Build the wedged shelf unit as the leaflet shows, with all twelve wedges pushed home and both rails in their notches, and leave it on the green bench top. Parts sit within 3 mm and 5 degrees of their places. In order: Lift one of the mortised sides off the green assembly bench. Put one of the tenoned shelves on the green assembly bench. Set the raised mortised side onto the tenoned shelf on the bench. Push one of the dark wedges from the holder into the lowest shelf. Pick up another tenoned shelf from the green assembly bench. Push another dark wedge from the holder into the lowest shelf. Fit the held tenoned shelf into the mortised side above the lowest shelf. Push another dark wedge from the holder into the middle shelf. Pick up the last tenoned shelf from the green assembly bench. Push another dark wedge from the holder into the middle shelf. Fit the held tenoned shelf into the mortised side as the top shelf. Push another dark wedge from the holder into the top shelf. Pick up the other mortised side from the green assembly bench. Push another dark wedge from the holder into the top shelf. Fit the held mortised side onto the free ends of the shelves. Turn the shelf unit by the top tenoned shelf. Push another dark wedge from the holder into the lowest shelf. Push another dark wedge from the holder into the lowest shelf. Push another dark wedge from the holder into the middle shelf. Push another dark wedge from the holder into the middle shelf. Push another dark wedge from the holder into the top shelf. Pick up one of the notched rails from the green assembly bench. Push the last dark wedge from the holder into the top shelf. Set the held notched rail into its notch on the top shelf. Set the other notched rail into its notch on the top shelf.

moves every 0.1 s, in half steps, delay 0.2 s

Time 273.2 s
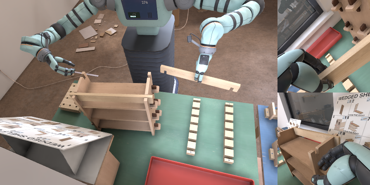C553 R407639396577562516520500402020t513523604i518555605m503556605e365644478 L541657382494600505526497596007t511471605i519453606m504451604e611626443

L410424512
L406428510498498501500e421480419
L401434508
L397440505498498501500
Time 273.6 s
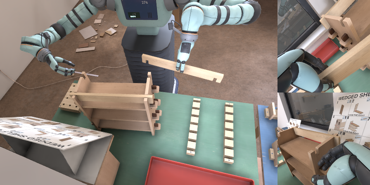C553 R407639396577562516520500402020t513523604i518555605m503556605e365644478 L521641384493600506525496597007t512471605i520454606m504450605e597621426

L396444503497498499500
L393450501497498499500
L391458497497496499500t505480492m500507497e384464458
L389466494495496498500e384476467
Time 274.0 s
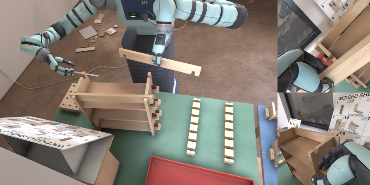C553 R407639396577562516520500402020t513523604i518555605m503556605e365644478 L497629384494600505523496597007t512471605i520454606m504450605e575612413

L389472489495498498500e381478478
L388480483496496500500e384488487
L391490479494496501500e385500495
L410504481494498501500
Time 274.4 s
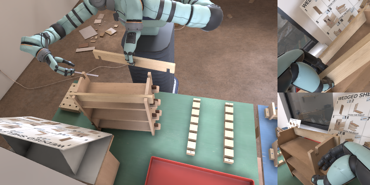C553 R407639396577562516520500402020t513523604i518555605m503556605e365644478 L472624381497600503520498598007t512471605i520454606m504451605e549606407

L435516483495498503500t506480492m500506498
L469524491
L496526497
L506518499
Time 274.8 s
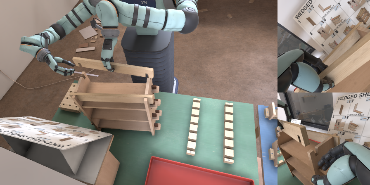C553 R407639396577562515520500402020t513523604i518555605m503556605e365644478 L457627377497600500518501598007t513472605i520453606m504451605e534607408

L504508500
hold
hold
hold
